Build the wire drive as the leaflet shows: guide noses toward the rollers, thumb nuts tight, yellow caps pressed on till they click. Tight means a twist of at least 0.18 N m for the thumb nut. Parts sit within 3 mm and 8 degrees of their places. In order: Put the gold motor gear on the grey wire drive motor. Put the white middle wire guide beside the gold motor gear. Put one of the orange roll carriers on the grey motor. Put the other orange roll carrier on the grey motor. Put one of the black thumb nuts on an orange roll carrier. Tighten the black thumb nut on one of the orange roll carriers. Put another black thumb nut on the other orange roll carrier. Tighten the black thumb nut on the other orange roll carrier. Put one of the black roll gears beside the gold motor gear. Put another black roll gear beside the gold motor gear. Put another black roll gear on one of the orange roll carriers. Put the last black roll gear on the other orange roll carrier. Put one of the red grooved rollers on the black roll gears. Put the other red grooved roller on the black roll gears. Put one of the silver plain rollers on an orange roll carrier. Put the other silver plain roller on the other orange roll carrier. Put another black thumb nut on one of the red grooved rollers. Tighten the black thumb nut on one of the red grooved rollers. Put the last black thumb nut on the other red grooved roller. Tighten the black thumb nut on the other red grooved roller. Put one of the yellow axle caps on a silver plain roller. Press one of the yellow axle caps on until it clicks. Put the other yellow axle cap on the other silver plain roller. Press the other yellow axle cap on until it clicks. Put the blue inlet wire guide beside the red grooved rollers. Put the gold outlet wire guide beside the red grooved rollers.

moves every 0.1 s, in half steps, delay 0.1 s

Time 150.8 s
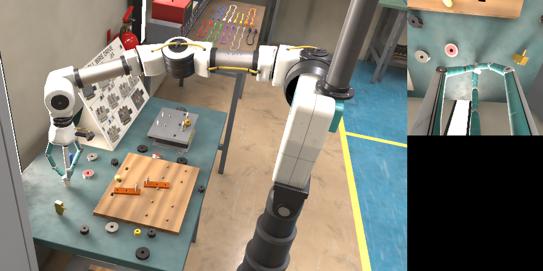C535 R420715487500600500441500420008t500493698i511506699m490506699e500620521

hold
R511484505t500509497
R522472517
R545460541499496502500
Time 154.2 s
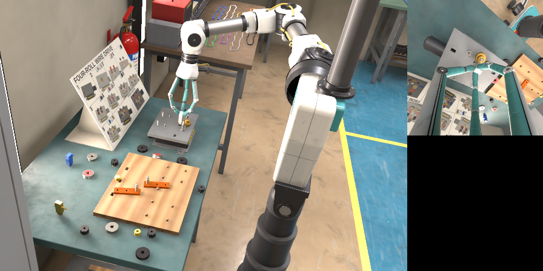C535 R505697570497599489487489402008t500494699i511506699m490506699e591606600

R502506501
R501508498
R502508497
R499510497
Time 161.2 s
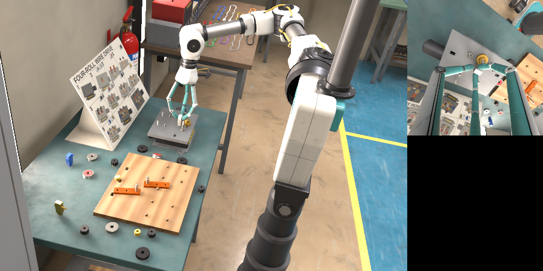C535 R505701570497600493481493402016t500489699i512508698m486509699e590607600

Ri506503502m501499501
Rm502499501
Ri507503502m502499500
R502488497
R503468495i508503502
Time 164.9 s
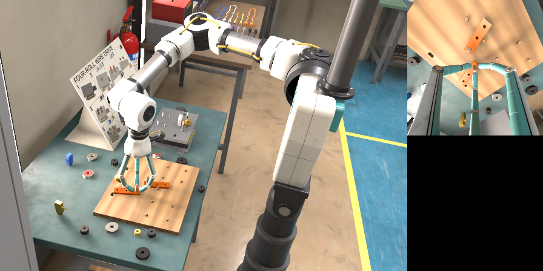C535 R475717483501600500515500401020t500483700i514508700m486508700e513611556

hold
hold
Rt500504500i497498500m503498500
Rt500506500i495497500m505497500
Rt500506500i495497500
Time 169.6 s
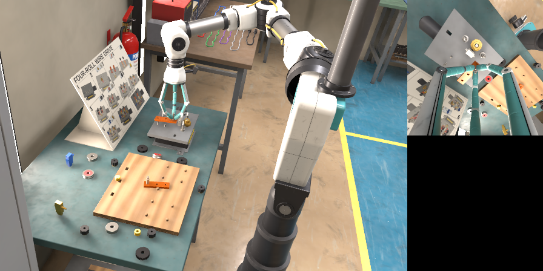C535 R498696561506600497502497400004t500493699i507505699m493505699e573603598

hold
hold
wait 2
R499496497501500503500
R499498497
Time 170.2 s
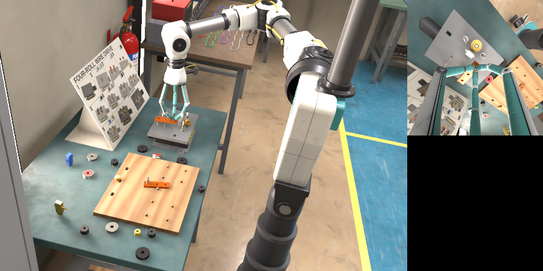C535 R498696561505600498501498400004t500493699i507505699m493505699e573603598

R499502497
R502508497
R502512497
R501512498
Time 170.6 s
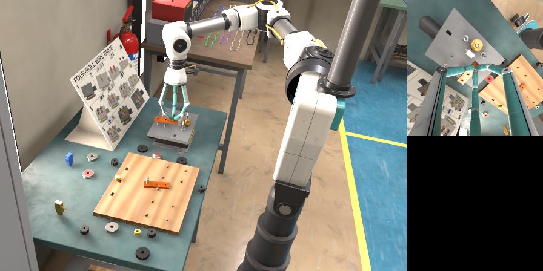C535 R498697561504600498501498400004t500493699i507505699m493505699e573604598

R501512498
R501512498
R501512498
R499510497
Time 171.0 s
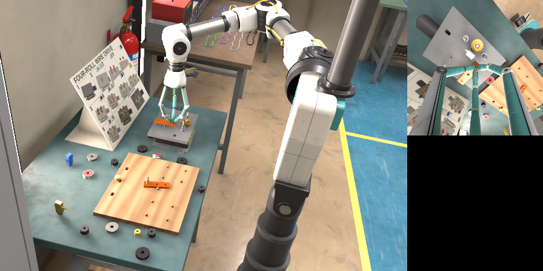C535 R498700561504600498501498400004t500493699i507505699m493505699e573604598

R502510497502500501500
R503510495502500504500
R505512496503500509500
R508510495501500513500
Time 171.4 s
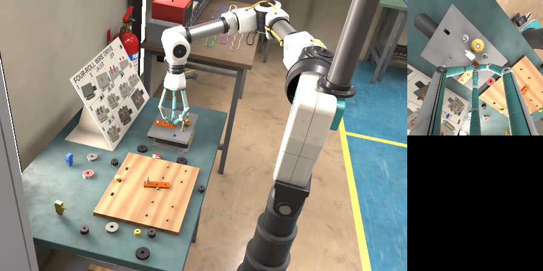C535 R498702561504600498501498400004t500493699i507505699m493505699e573605598

R508506495502500511500
R505502496
R502500497501500503500
hold
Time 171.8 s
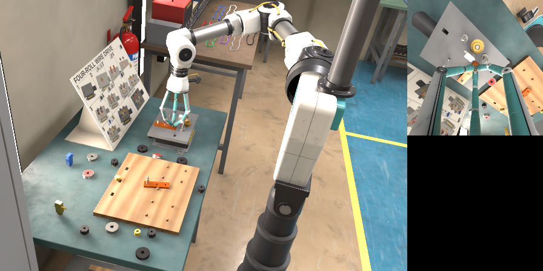C535 R498704561498600500502500400004t500492699i507505699m493505699e576606599

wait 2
Rt500507498i490493496m512494496
Rt500499500i500500501m500500501
Ri501500500m499500500
Rt500499499i501501499m499501499
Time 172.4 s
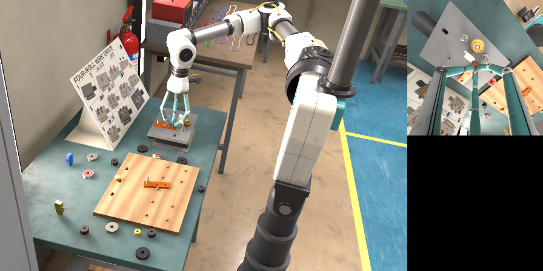C535 R498704561498600499501499400007t500491699i508506700m491505700e576606599

Rt500499499i501501499m499501499
Rt500498500i502501500m498501500
Rt500494500i505502500m496502500
Rt500495501i504501500
hold
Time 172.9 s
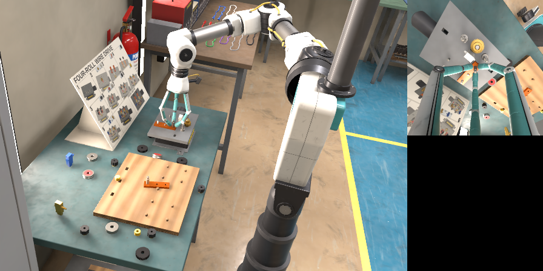C535 R498704561498600499501499400016t500486699i513508699m488507699e576606599

hold
Rt500499500m499500500
hold
R502486497
R502466497
R499442483
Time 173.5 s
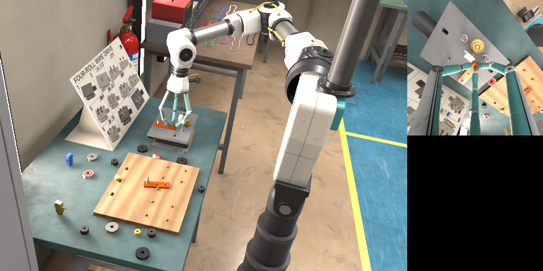C535 R498703561498600499501499400020t500483700i514508699m486508699e577606599

R496424462500502500500
R488422430e464470489
R480436399501502498500e437468483
R474458378501502498500e413466472
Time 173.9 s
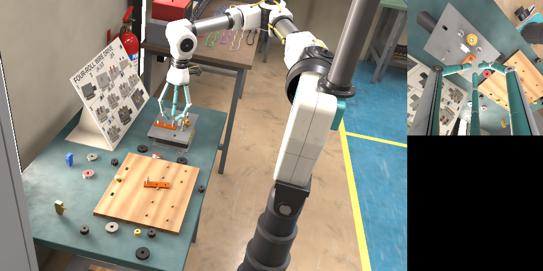C535 R497692554497600499500499400020t500483700i514508699m486508699e575603598

R471480364
R471498360501502498500
R471510360499502497500
R471522360499504497500
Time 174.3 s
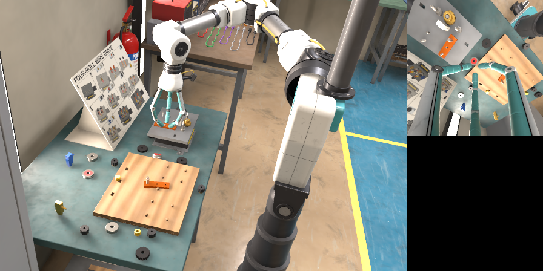C535 R492689533498600500499500400020t500483700i514508699m486508699e559598593

R472532363
R473542366e391512429
R472550370500502500500
R475558381
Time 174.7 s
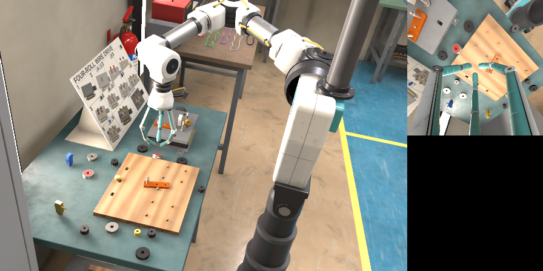C535 R486695508500600500498500400020t500483700i514508699m486508699e534599578

R480564399500502500500
R485562424499502502500
R492556450
R497542472
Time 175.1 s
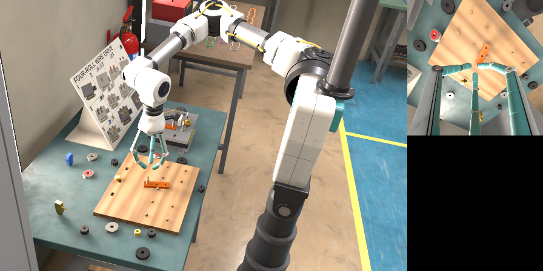C535 R483705495500600501497501400020t500483700i514508699m486508699e524603569

R499524487
hold
hold
R502498497
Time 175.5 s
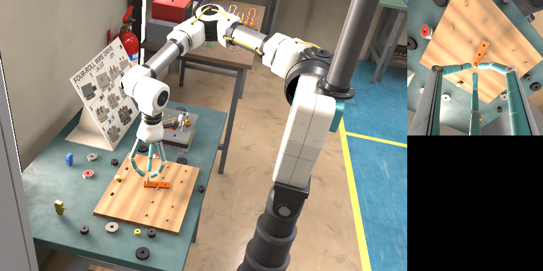C535 R483709493500600500496500400020t500483700i514508699m486508699e521607567

hold
R502500497
R502508497
R502518497498500499500
R502528497
R502534497
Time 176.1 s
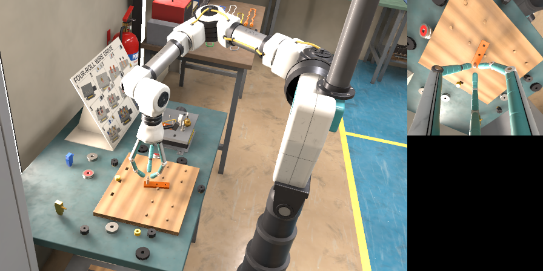C535 R483711493500600500496500400020t500483700i514508699m486508699e521607567

R502532497
R501524498
R501514498
hold
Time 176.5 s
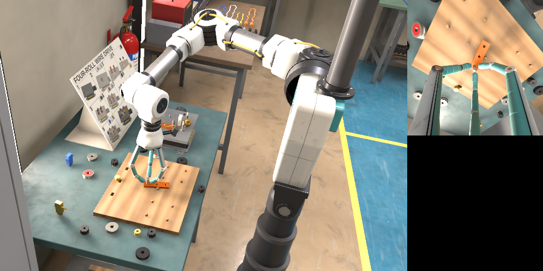C535 R483716493500600499496499400020t500483700i514508699m486508699e521611566

hold
hold
Rt500503500i498499500m502499500
Rt500505500i496498500m504498500
Rt500505500
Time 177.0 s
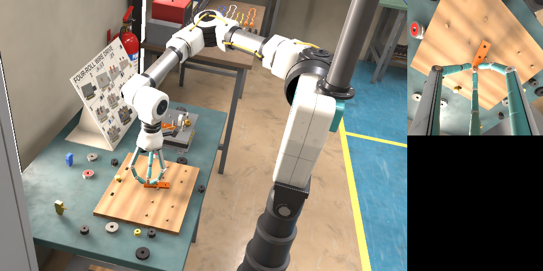C535 R483717493500600499496499400019t500484699i513508699m486508699e521611566

Rt500505500i496498500m504498500
Rt500505500i497498500m504498500
Rt500505500i497498500m504498500
Rt500503499i497498499m503498499
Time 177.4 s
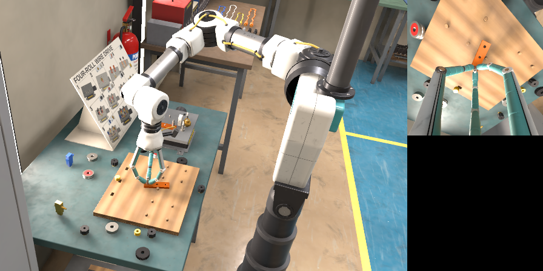C535 R483717493500600499496499400008t500491700i509505699m491506700e521611566

Rt500508496i489494495m510493495
Rt500514493i482489491m518489491
Rt500516493i480488490m520488490
Rt500515494
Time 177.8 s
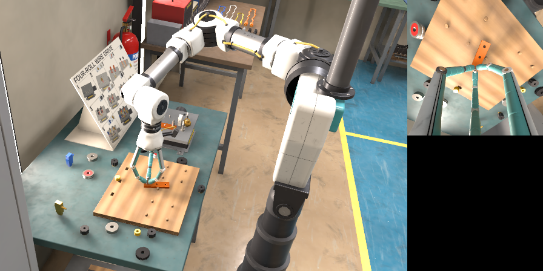C535 R483717493500600499496499400005t500492699i508505699m492505699e521611566

Ri480489491
hold
Ri480490491
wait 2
R501478498e502484501
R502460504500496500500
R505442518501478498500
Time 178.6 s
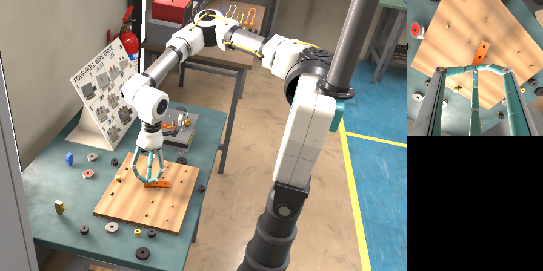C535 R483716493500600499496499400004t500493698i508505699m492505699e521611566

R509438534501456498500
R512440551501438498500
R515446562501428498500
R516454567499424497500
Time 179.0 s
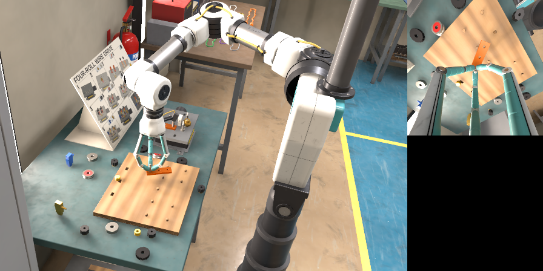C535 R484706499501600500521500402004t500493698i507505699m492505699e525605570

R516458570499424497500
R515464572499424497500
R517466573499424497500e562488547
R517468573499424497500e563486546
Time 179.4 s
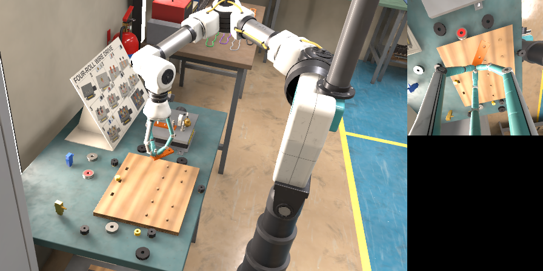C535 R487700511502600500560499420004t500493698i507505699m492505699e534602579

R516470575499424497500e562486540
R516474575499424497500
R518476576499424497500
R518476576498424496500t500513495i480490491m521489490
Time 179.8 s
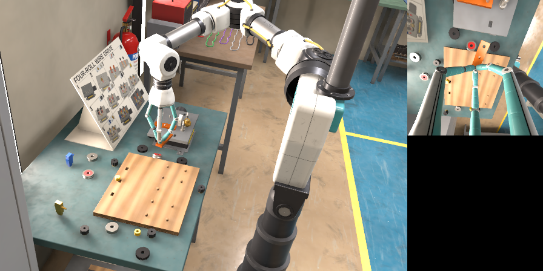C535 R490695524503600500588497452004t500493698i507505699m492505699e544600586

R518476576498424496500
R517478577497424498500
R517480577498422499500
R518484579498422499500e564502527
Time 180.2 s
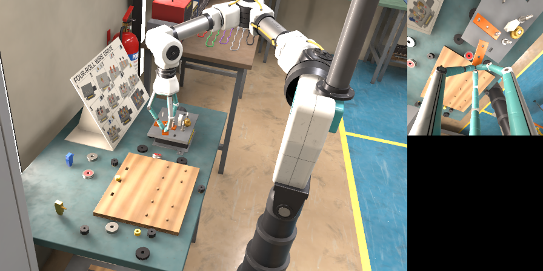C535 R492692537505600500600495493004t500493698i508505699m493505699e554600591

R519484577497422498500e561498523
R518486579497424498500
R517488577497424498500
R517490577497424498500
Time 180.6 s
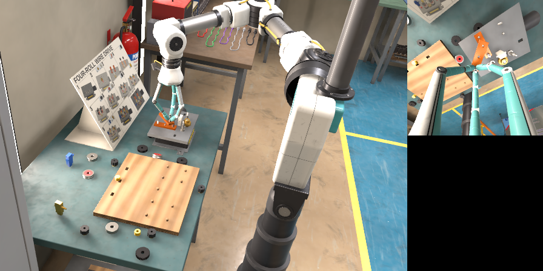C535 R495690550506600500593495536004t500493698i508505699m493505699e564600595

R518494579497424498500
R518498579497424498500
R518502579497424498500
R518510576495424497500i479490491m519488491e541508510
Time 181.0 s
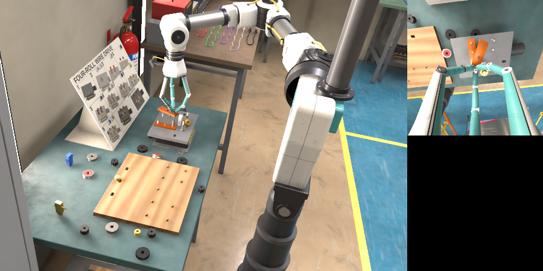C535 R498689563507600500569495572004t500493698i508505699m493505699e573602597

R517516573495428497500
R514526556497444498500
R510532540498462499500
R507524519
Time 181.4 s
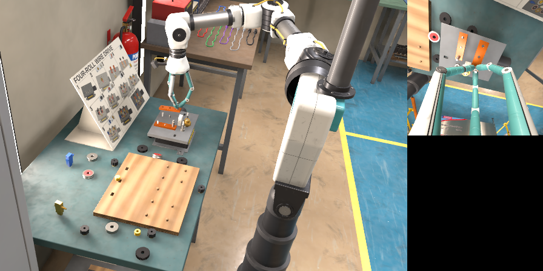C535 R501694576508600500536497593004t500493698i507505699m492505699e579604599

R503512507
hold
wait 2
R502498497501502503500
R502500497
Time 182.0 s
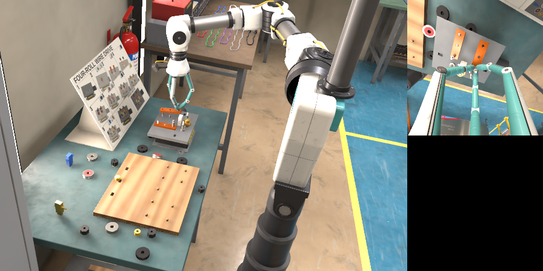C535 R501695577508600500533497594004t500493698i507505699m492505699e579605599

R501500498502504504500
R501502498502506504500
R501502498502506504500
R503500499501506503500
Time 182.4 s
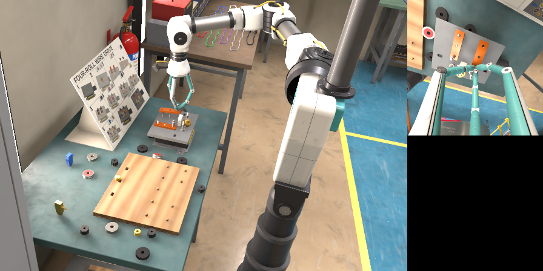C535 R501696577506600501535497594004t500493698i507505699m492505699e580605599

hold
R502498497
hold
hold
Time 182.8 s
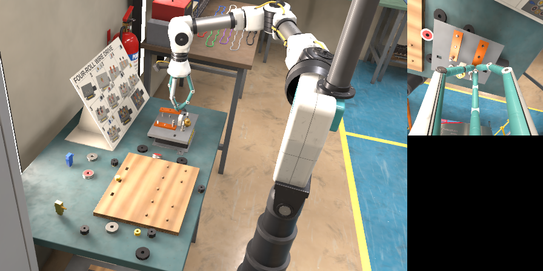C535 R501696577506600501537497593004t500493698i507505699m492505699e581605599

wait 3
R502496497501500503500
R502498497t500512496i479489490m520488490
R502502497
R502508497
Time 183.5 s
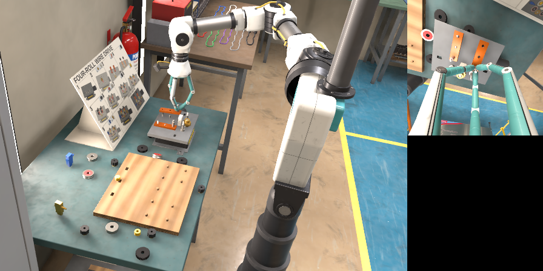C535 R501697577505600501537497593004t500492699i507505699m492505699e581605599

R502512497
R502512497
R501512498
R501510498
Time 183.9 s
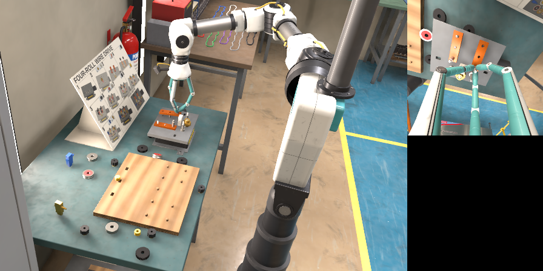C535 R501699577505600501537497593004t500492699i507504699m492505698e581606599

R499510497
R499510497
R502510497501500503500
R504512498501500506500
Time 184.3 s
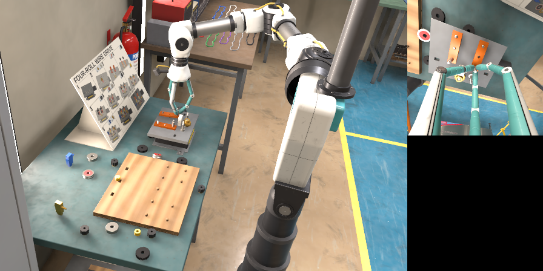C535 R501701577505600501537497593004t500492699i507504698m492505698e581607599

R505512496503500509500
R508512495504500512500
R506506494502500511500
R504502498
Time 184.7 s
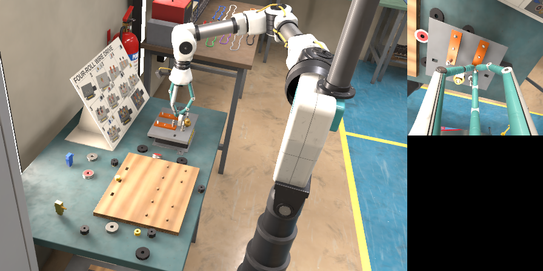C535 R501703577500600503537498593004t500492699i507504698m492505698e583608600

hold
hold
hold
Rt500507498i489495496m510494496
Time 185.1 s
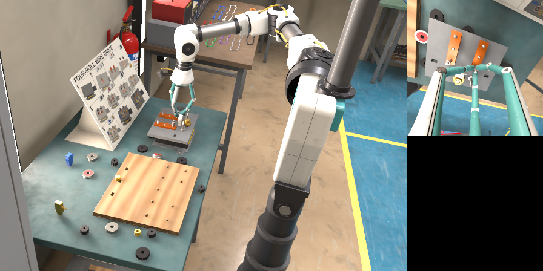C535 R501704577498600503537498593004t500492699i507504698m492505698e585608600

Rt500501500i500500501m500500501
Rt500499500i501500500m499500500
Rt500498500i501501500m499500500
Rt500498499i501501499m499501499
Rt500497499i502501499m498501499
Rt500491500i507504500m493504500
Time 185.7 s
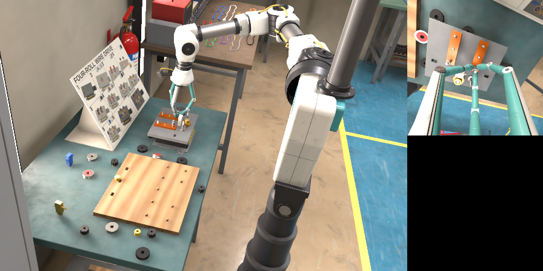C535 R501704577498600503537499593010t500489699i509506699m490506699e585608600

Rt500488501i511506501m490506501
Rt500490501
hold
hold
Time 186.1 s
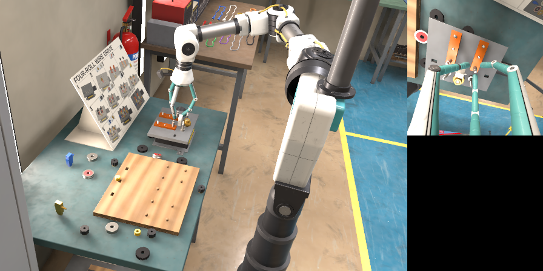C535 R501704577498600503537498593032t500477699i519511699m481511699e585608600

Rm499500500
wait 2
R500488496
R500470496
R490454482500496500500
R475446462500488500500
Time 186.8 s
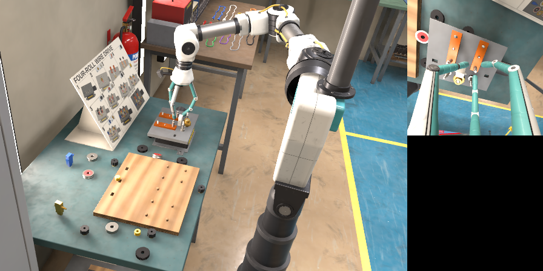C535 R501702577497600503537499593035t500476699i520512699m479512699e585608600

R453452436501480498500e442476491
R433466416501472498500
R422482404501468498500
R416496398499466497500
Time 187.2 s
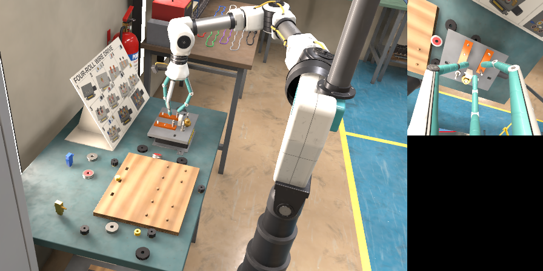C535 R495695569498600503529498596035t500476699i520512699m479512699e577604599

R416506398498466499500
R416514398498466499500
R418522399498468499500e390506453
R418526399500468500500e393508445
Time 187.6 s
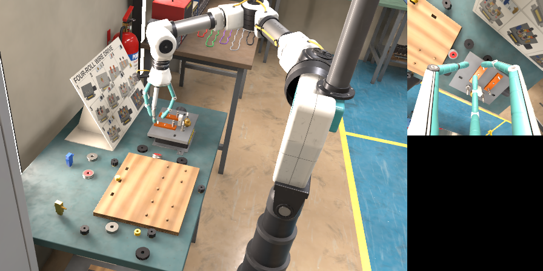C535 R479696551499600502507498600035t500476699i520512699m479512699e553604591

R419532400500466500500e395514441
R421538401500466500500e399522435
R422542404497466501500
R424548408497466501500
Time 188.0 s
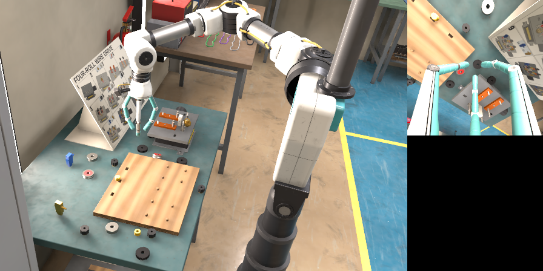C535 R465702535500600501488498599035t500476699i520512699m479512699e535606580

R433554416497468501500
R441556429499472502500
R458556447500478500500
R473550464500486500500
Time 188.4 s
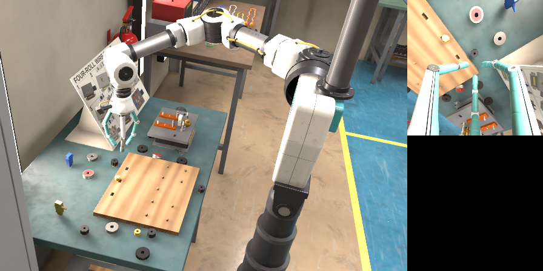C535 R455710523500600500473500596035t500476699i520512699m479512699e525611571

R487538480
R495522490
R498508496501498503500
R501500498
